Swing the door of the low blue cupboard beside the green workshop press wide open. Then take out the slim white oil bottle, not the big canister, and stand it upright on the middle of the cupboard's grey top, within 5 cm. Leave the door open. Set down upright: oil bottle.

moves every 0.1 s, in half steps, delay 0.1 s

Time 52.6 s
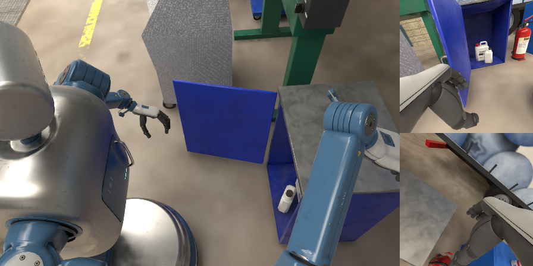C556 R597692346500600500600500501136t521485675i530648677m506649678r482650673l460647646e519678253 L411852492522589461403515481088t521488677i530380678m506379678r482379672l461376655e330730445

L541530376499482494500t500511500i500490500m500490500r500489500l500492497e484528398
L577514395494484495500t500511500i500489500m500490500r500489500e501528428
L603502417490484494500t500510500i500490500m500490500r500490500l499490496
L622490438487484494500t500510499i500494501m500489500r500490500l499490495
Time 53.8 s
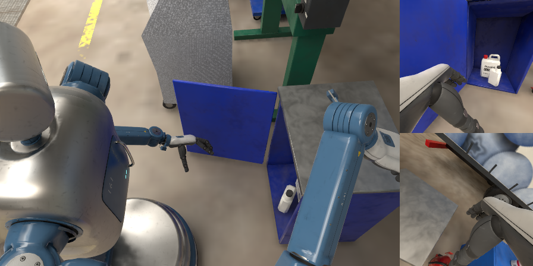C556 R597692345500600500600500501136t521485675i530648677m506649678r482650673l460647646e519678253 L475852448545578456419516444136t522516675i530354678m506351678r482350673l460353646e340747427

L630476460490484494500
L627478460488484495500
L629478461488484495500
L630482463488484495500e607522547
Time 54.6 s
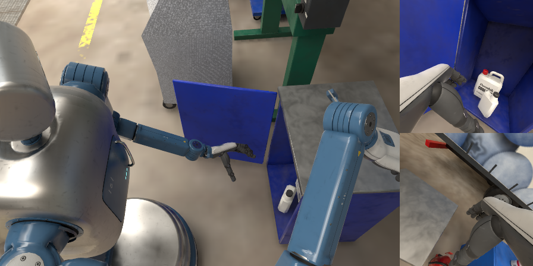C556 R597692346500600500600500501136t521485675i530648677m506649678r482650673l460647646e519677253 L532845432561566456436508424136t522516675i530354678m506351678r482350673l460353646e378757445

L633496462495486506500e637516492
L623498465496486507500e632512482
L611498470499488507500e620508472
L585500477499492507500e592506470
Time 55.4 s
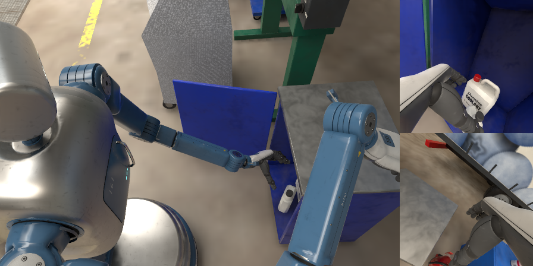C556 R597692345500600500600500501136t521485675i530648677m506649678r482650673l460647646e519678253 L574846421564567461448499415136t522516675i530354678m506351678r482350673l460353646e419762438

hold
hold
hold
L498496499
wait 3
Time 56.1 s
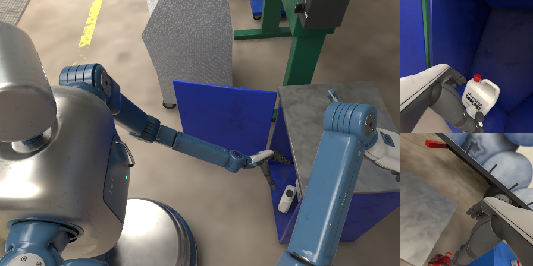C556 R597692346500600500600500501136t521485675i530648677m506649678r482650673l460647646e519678253 L574846421563567461448500414136t522516675i530354678m506351678r482350673l460353646e419762438

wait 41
L500498500
R497506497e500508503 L500506500e505508497
R497518497e500522503 L498518499e505520497
R498534499e500536503 L498532499e505534497
R498544499e499546502 L498544499e506542492
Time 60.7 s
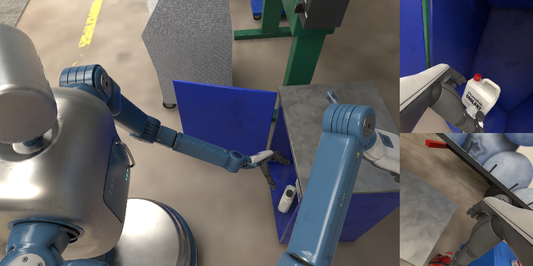C556 R597694345500600500600500501136t521485675i530648677m506649678r482650673l460647646e519679253 L574848421563567461448500414136t522516675i530354678m506351678r482350673l460353646e419764438

R498552499e499550502 L500550500e507546488
R497546497e499548502 L498546499e505546491
R497542497e499546502 L498542499e504544495
R497538497e500544503 L498538499e504544498
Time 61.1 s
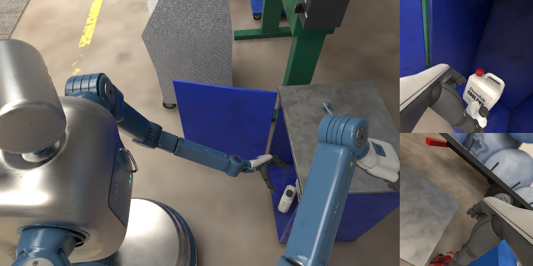C556 R597705346500600500600500501136t521485675i530648677m506649678r482650673l460647646e519689253 L574858421563567461448500414136t522516675i530354678m506351678r482350673l460353646e419773437

R498538499e500544503 L500538500e504544498
R498540499e500544503 L500538500e506544499
R498542499e500546503 L497542500e504544498
R498540499e500544503 L498540499e504544498
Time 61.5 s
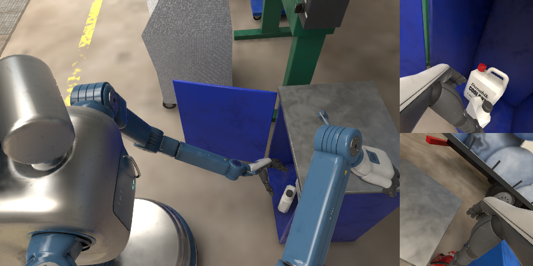C556 R597714346500600500600500501136t521485675i530648677m506649678r482650673l460647646e519698253 L574867421563567461448500414136t522516675i530354678m506351678r482350673l460353646e419782437

R498538499e500544503 L498538499e504544501
R498530499e502540504 L500528500e505540507
R497518497e502526504 L499516502e502528507
L500504500e503512503
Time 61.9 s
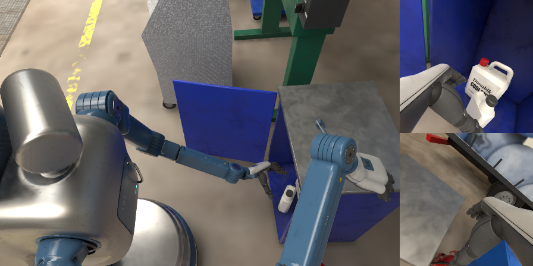C556 R597722346500600500600500501136t521485675i530648677m506649678r482650673l460647646e519707253 L574876421564567461448500414136t522516675i530354678m506351678r482350673l460353646e419791437

Le507500498
hold
R500500497
hold
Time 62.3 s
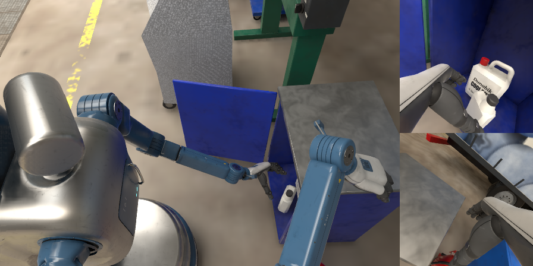C556 R597723345500600500600500501136t521485675i530648677m506649678r482650673l460647646e519708253 L574877421564567461448500414136t522516675i530354678m506351678r482350673l460353646e419793438

hold
hold
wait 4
L512510492500498500500
L525524482500496500500
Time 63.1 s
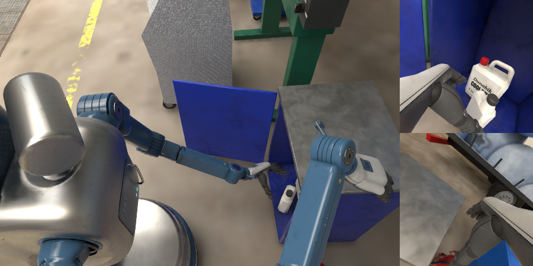C556 R597723345500600500600500501136t521484675i530648677m506649678r482650673l460647646e519708253 L574877421563567461448500414136t522516675i530354678m506351678r482350673l460353646e419793438

R498498499 L535532474
L539534472
L540532474503498500500e561504439
L542528475e564498442
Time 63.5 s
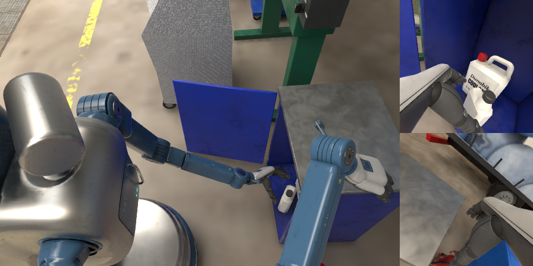C556 R597723345500600500600500501136t521485675i530648677m506649678r482650673l460647646e519708253 L580883416564567462449499414136t522516675i530354678m506351678r482350673l460353646e427794428

L536522478e559496448
L530516483e550494459
L515510489e532496474
Le516498487
